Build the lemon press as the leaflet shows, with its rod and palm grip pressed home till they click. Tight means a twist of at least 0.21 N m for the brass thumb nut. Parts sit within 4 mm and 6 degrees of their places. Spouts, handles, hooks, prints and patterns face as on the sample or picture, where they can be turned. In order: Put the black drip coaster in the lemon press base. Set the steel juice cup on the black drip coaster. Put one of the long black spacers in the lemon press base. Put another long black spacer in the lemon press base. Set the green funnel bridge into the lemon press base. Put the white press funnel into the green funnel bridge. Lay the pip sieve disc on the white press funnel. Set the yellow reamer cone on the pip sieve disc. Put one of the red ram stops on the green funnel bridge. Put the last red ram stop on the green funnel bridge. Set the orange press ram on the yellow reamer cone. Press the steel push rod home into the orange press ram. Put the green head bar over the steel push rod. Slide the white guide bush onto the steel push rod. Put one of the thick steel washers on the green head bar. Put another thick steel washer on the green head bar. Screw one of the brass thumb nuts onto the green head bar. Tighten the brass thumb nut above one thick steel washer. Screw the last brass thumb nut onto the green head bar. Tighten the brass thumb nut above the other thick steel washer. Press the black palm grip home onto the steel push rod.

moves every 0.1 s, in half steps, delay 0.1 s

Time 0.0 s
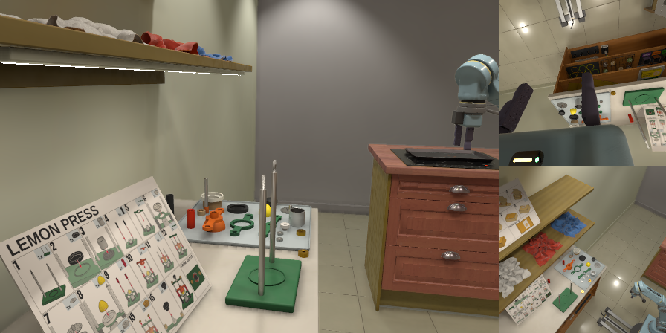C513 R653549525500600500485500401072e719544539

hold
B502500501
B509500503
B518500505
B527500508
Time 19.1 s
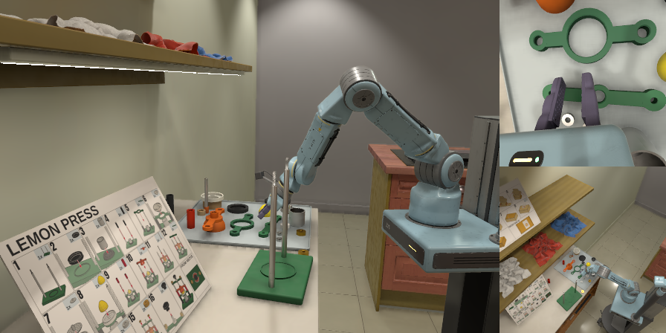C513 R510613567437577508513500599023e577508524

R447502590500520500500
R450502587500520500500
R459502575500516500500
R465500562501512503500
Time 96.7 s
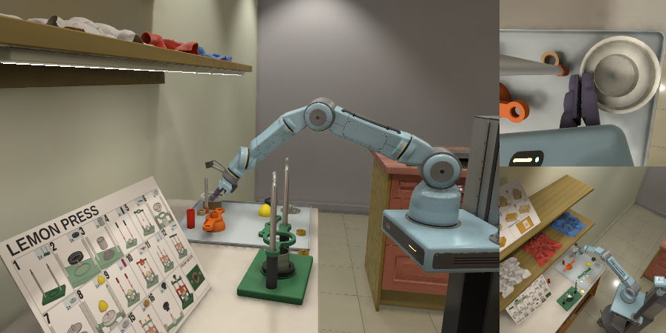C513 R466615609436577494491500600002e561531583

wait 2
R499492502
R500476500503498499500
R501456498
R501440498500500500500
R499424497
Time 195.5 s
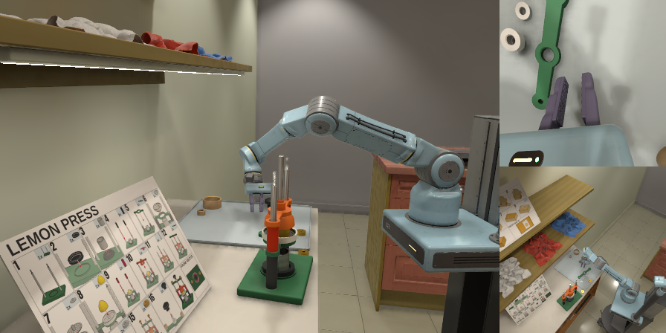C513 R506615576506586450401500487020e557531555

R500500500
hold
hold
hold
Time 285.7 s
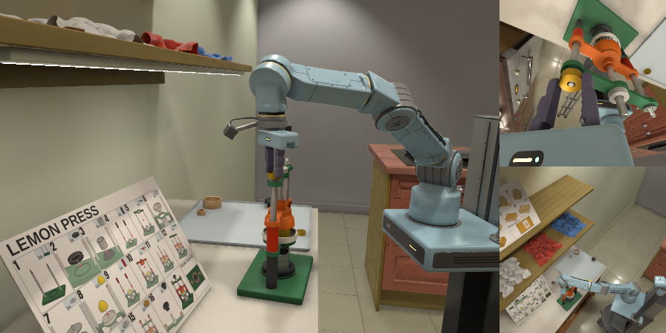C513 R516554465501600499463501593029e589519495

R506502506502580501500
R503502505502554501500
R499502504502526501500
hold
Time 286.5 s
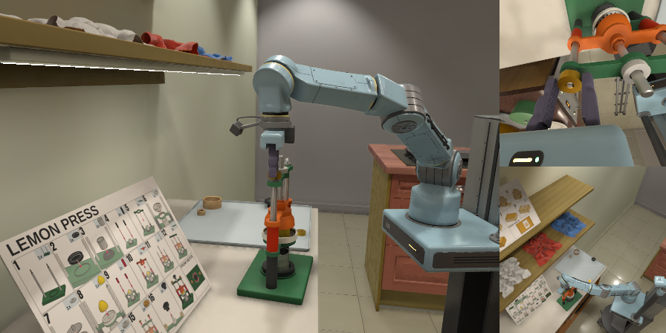C513 R517554466500600499515500599037e593519490

R496500501500454500500
R488500498500424500500
R483500494499400502500
R484500492499392502500
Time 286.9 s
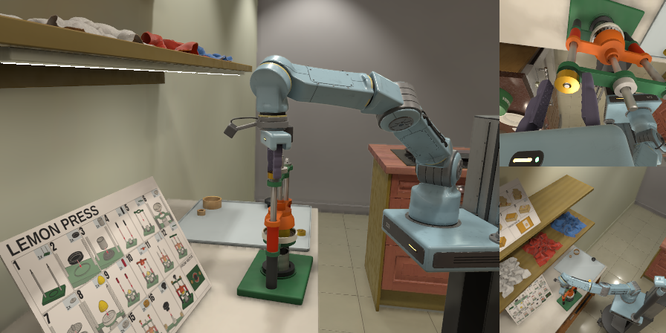C513 R515554466500600500471500596041e591518493

R487500489499390502500
R488500486500392500500
R490498484500394500500
R495500484498396499500
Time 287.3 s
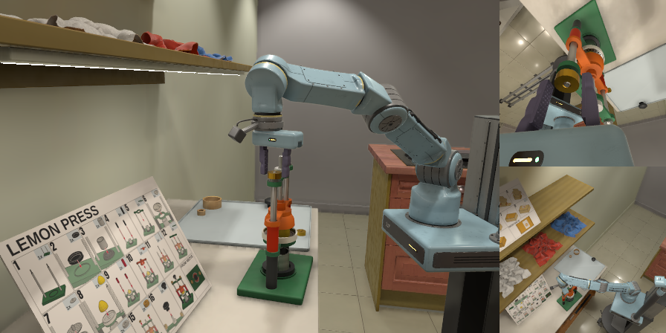C513 R512554463500600500409500542041e585520498

R499500483500398500500
R503500484499398502500
R505502485500398500500
R511500485500396500500
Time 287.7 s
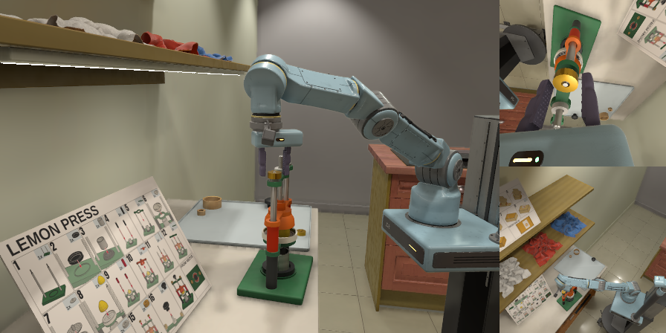C513 R512554460500600500406500466041e580524500

R511502487500394500500
R516498489499394502500
R518500491497390501500
R518500495500388500500
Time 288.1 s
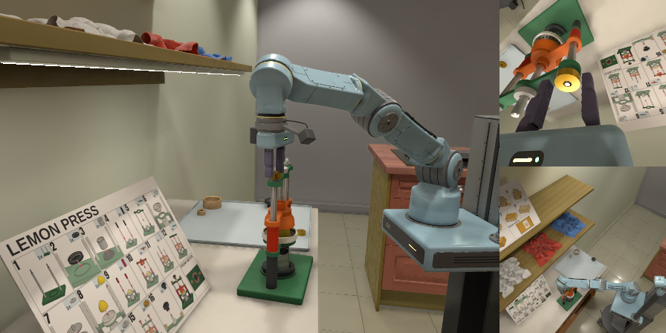C513 R515554457500600500451500413041e582522500

R516500501500386500500
R518500504499386502500
R518498508499388502500
R518498510499388502500e520464511
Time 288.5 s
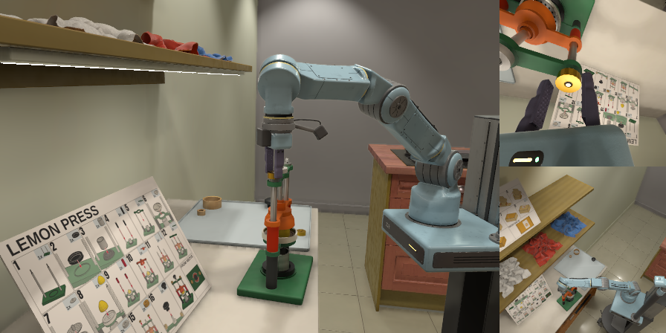C513 R519554457500600500545499411041e586514501

R510500514499392502500
R510500516499392502500
R505500518500392500500
R501498517500394500500
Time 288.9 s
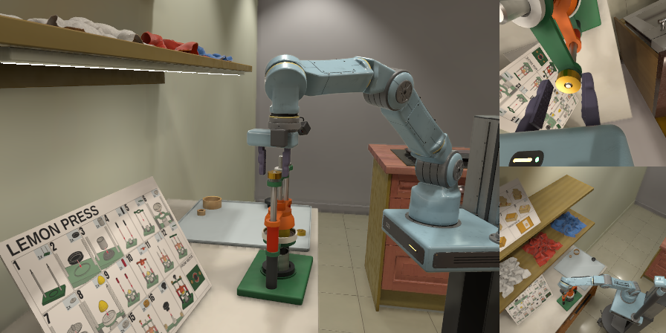C513 R522554461500600500596500474041e590507505

R499500516500396500500
R496498518497398501500
R494500513497418501500
R493500508500442500500
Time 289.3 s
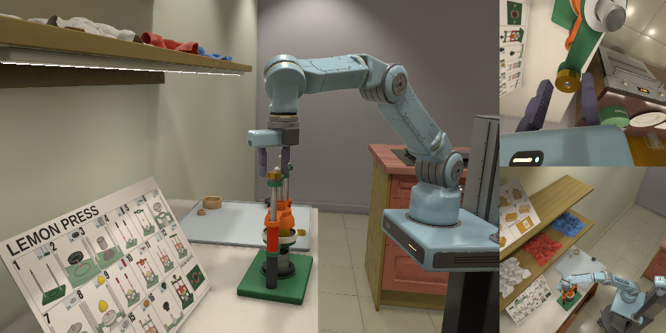C513 R521554464500600499587500548041e588504511

R497500503500466500500
hold
hold
hold
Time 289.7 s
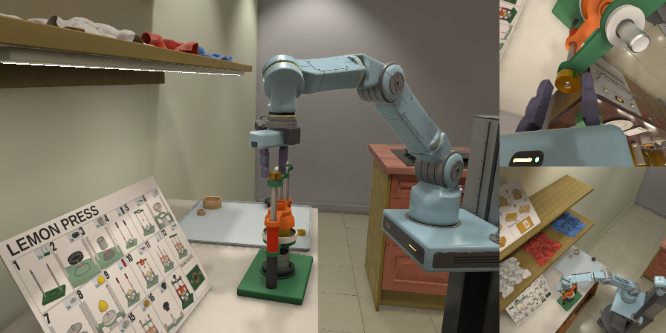C513 R520554465500600500575500566041e587504512

R496500499500500500484
R494500498
hold
R499502502500504500500
R502502501500522500500
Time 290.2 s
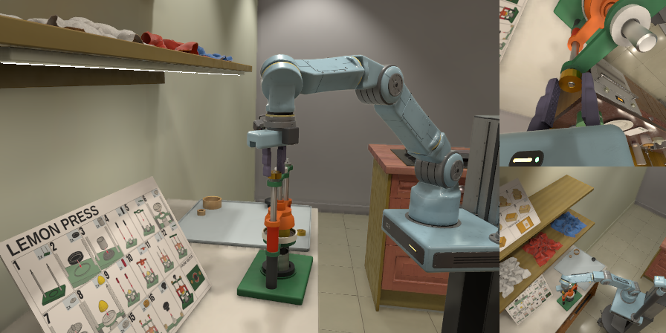C513 R519554464500600499575500566030e586505512

R504502499503544499500
R504502495503570499493
R505502491501592498500
R501502490501602498500
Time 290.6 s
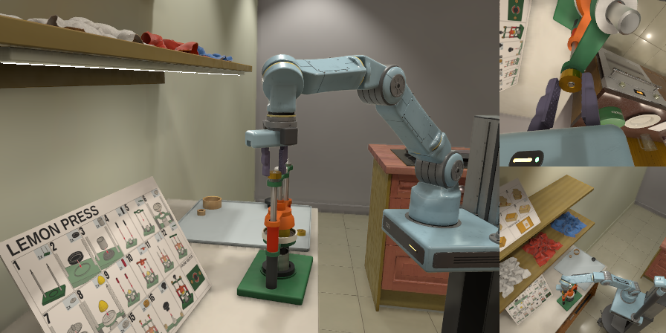C513 R520554463500600500592500539030e587505510

R499502489503602499504
R496502492503580499500
R495502496501552498500
R494502498500538500500
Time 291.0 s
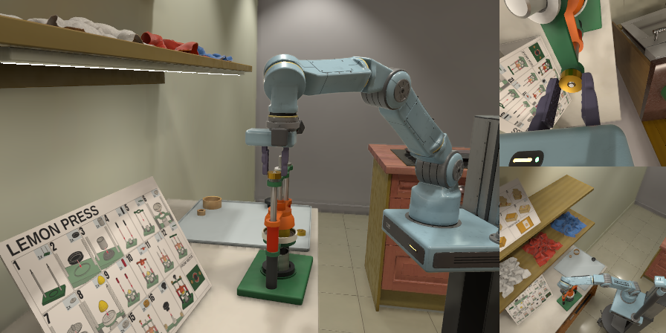C513 R521554461500600500597500475029e588507506

R494502498500536500500
R494502498500536500500
R494502500501538498500
R490502497501562498500
